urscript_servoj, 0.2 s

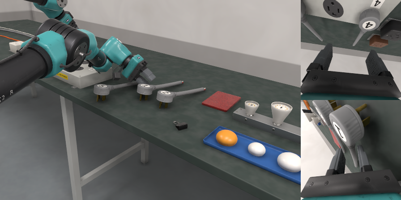R joints -11 79 46 -73 88 37, 851 -213 56, 4 -82 -57, 1 57 -82, 31. L joints -5 60 48 -17 39 -5, 927 225 178, 58 -15 -80, 25 97 0, 80. Camera -27 -646 432, 82 39 -43, 45 -89 3
servoj([-0.1837, 1.3817, 0.7996, -1.2818, 1.5340, 0.6448]) # right
rq_move(170) # right
servoj([-0.0935, 1.0411, 0.8397, -0.3036, 0.6740, -0.0916]) # left
rq_move(38) # left

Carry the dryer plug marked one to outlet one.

servoj([-0.2042, 1.2660, 0.9050, -1.1608, 1.4517, 0.6904]) # right
rq_move(61) # right
servoj([-0.1511, 1.0192, 0.9513, -0.3917, 0.6359, 0.0424]) # left
